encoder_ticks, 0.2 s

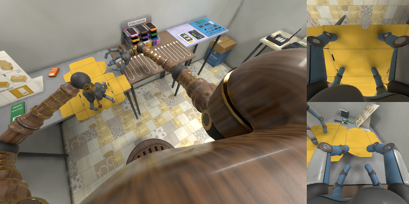R joints 28 57 -63 54 123 -66 33, 872 -20 912, 10 96 -25, 87 -21 -44, 79, tips 0 -49 179, 50 0 179, 0 49 179, -50 0 179. L joints 48 64 -93 122 50 -97 28, 624 143 843, 28 2 -96, -73 66 -20, 157, tips 0 90 179, 90 -1 179, 0 -86 179, -87 0 179. Torso joints 271. Base. Head -26 61. Camera 96 -29 1497, 43 -22 -88, -44 -90 0
2371,2697,1326,2666,3446,1295,2421,79,0,-49,179,50,0,179,0,49,179,-50,0,179,2597,2777,995,3438,2618,943,2371,157,0,90,179,90,-1,179,0,-86,179,-87,0,179,271,0,0,2048,1748,2740

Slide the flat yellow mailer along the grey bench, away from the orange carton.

2369,2695,1328,2661,3445,1294,2416,80,0,-50,179,50,0,179,0,50,179,-50,0,179,2614,2772,960,3484,2543,949,2399,141,0,84,179,77,0,179,0,-74,179,-76,0,179,271,0,0,2048,1748,2740
